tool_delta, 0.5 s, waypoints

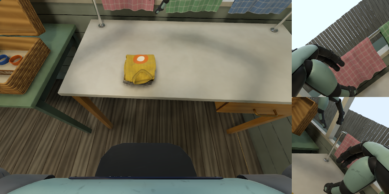R 24 199 455, -48 87 10, -49 -36 79, 44, tips 13 11 104, 18 68 105, 3 68 105. L -127 147 537, 24 85 47, -6 50 -87, 44, tips 13 -11 104, 18 -68 105, 3 -68 106. Base. Head 0 54. Camera 1349, 0 88 47, 100 0 0

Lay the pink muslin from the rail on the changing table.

R403524424473478534501t500500500i500500500m500500500 L501501500500500500499t500500500i500501500m500502500 B500501500 E500499
